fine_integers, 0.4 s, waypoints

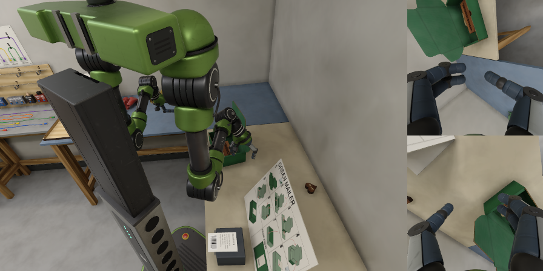R 418 -166 176, 11 0 -99, -23 97 -3, 81, tips 0 -49 145, 12 48 147, -12 48 147. L 439 304 261, 51 -53 -68, -20 69 -69, 30, tips 0 24 130, 12 -23 130, -12 -23 130. Base. Camera -289 -604 992, 55 54 -63, 64 -76 -10
41753,-16615,17569,-3466,30113,-255,8060,0,-4934,14516,1152,4844,14673,-1152,4828,14677,43886,30405,26084,-5287,24920,-9538,2967,0,2414,12968,1152,-2260,13017,-1151,-2267,13046,0,0,0

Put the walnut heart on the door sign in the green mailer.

48441,-30778,14161,4453,30695,-376,8109,0,-4961,14514,1152,4879,14672,-1152,4862,14676,43919,30410,26066,-5287,24933,-9521,2992,0,2432,12977,1151,-2202,12968,-1151,-2221,13047,3,-1,2
